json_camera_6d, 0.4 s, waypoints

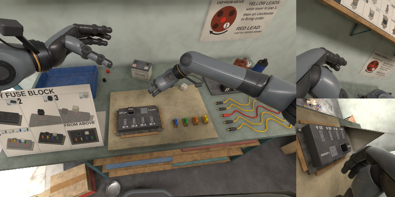R 53 -39 710, -24 25 94, -85 41 -32, 46, tips 17 16 123, 26 78 125, 6 78 125, -13 41 67. L -108 -135 377, 90 9 44, 16 84 -51, 96, tips 17 13 122, 29 -106 123, 6 -107 125, -18 -107 121. Base. Head -2 53. Camera 672, 0 -60 -80
{"right": {"position": [0.053, -0.039, 0.710], "rotation": [0.464, 0.879, -0.111, -0.852, 0.410, -0.325], "gripper": 0.046, "thumb": [0.017, 0.016, 0.123], "index": [0.026, 0.078, 0.125], "middle": [0.006, 0.078, 0.125], "ring": [-0.013, 0.041, 0.067]}, "left": {"position": [-0.108, -0.135, 0.377], "rotation": [0.415, -0.532, -0.739, 0.162, 0.842, -0.515], "gripper": 0.096, "thumb": [0.017, 0.013, 0.122], "index": [0.029, -0.106, 0.123], "middle": [0.006, -0.107, 0.125], "ring": [-0.018, -0.107, 0.121]}, "base": [0.000, 0.000, 0.000], "head": [-0.036, 0.926]}

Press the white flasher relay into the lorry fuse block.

{"right": {"position": [0.114, -0.069, 0.736], "rotation": [0.054, 0.982, -0.183, -0.998, 0.046, -0.047], "gripper": 0.046, "thumb": [0.017, 0.015, 0.123], "index": [0.026, 0.078, 0.125], "middle": [0.006, 0.078, 0.125], "ring": [-0.013, 0.041, 0.067]}, "left": {"position": [-0.109, -0.135, 0.377], "rotation": [0.415, -0.532, -0.738, 0.163, 0.842, -0.515], "gripper": 0.096, "thumb": [0.017, 0.013, 0.122], "index": [0.029, -0.106, 0.124], "middle": [0.006, -0.107, 0.125], "ring": [-0.018, -0.107, 0.121]}, "base": [0.000, 0.000, 0.000], "head": [-0.036, 0.926]}
